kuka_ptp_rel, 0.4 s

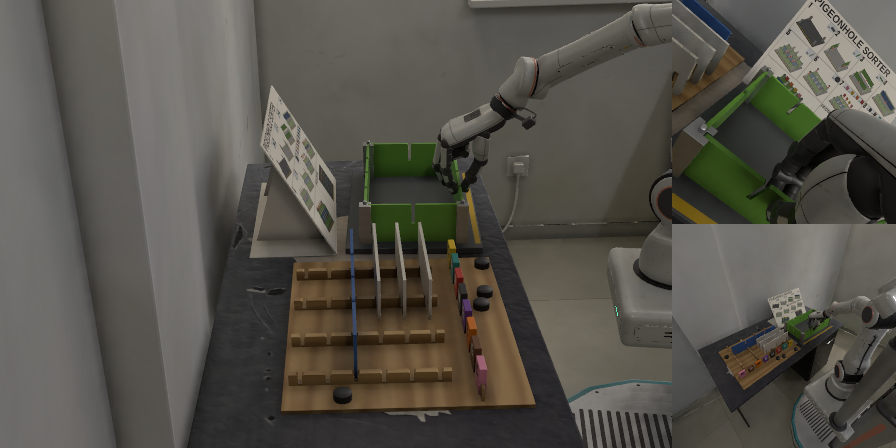R joints 33 -7 128 37 36 -85, 520 -180 99, 8 -8 -99, 99 13 7, 3, tips 20 53 177, 33 78 178, 10 78 178, -14 60 79, -31 60 72. Torso joints 336. Base. Camera 462 1778 941, 16 -89 -43, -99 -16 -3

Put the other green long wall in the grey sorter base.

PTP_REL {A1 -2.13, A2 -2.56, A3 -1.83, A4 -6.61, A5 2.29, A6 7.65}
GRIP(16.5)
SET_thumb({thumb_x 0.0, thumb_y -9.1, thumb_z 0.4})
SET_index({index_x 0.1, index_y 8.3, index_z 0.2})
SET_middle({middle_x 0.5, middle_y 9.5, middle_z 0.4})
SET_ring({ring_x 0.2, ring_y -0.3, ring_z 4.2})
SET_little({little_x 0.5, little_y -2.0, little_z 4.1})
